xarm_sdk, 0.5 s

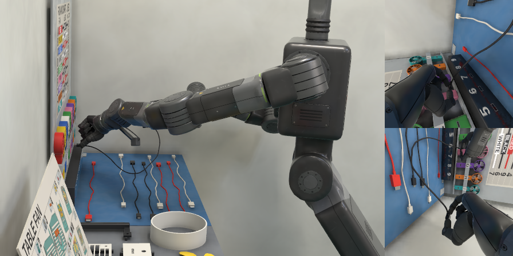R 561 -335 124, 55 -53 -64, 70 71 0, 5, tips 18 33 106, 19 60 108, 6 45 63, -10 43 55, -22 42 51. L 713 -50 103, 73 24 -64, -31 95 0, 2, tips 18 -36 106, 19 -59 108, 6 -45 61, -10 -44 55, -22 -42 50. Base. Camera -12 1591 601, 20 -95 -23, -97 -22 6
right.set_servo_cartesian([560.9, -335.2, 124.4, 179.8, 50.1, 135.5])
right.set_gripper_position(44)
right.move_thumb(17.8, 32.9, 106.4)
right.move_index(19.2, 60.2, 108.4)
right.move_middle(6.5, 45.4, 62.6)
right.move_ring(-9.9, 43.5, 55.0)
right.move_little(-22.3, 42.0, 50.6)
left.set_servo_cartesian([713.3, -50.5, 102.6, 179.9, 50.3, -162.1])
left.set_gripper_position(15)
left.move_thumb(18.5, -35.6, 106.2)
left.move_index(18.7, -59.1, 108.4)
left.move_middle(6.4, -45.5, 61.2)
left.move_ring(-10.4, -43.7, 55.0)
left.move_little(-22.1, -42.4, 50.0)
base.move(0.0, 0.0, 0.0)

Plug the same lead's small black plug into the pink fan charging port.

right.set_servo_cartesian([560.9, -335.2, 124.4, 179.8, 50.1, 135.4])
right.set_gripper_position(0)
right.move_thumb(19.1, 43.3, 101.2)
right.move_index(20.5, 49.4, 102.5)
right.move_ring(-10.0, 44.3, 54.8)
right.move_little(-22.0, 42.0, 50.8)
left.set_servo_cartesian([711.8, -49.7, 102.2, 179.9, 50.2, -162.1])
left.set_gripper_position(0)
left.move_thumb(19.5, -45.8, 100.4)
left.move_index(20.3, -49.2, 103.3)
left.move_middle(6.4, -45.5, 62.4)
left.move_ring(-10.0, -43.8, 55.7)
left.move_little(-21.8, -41.9, 50.5)
base.move(0.1, 0.0, 0.0)
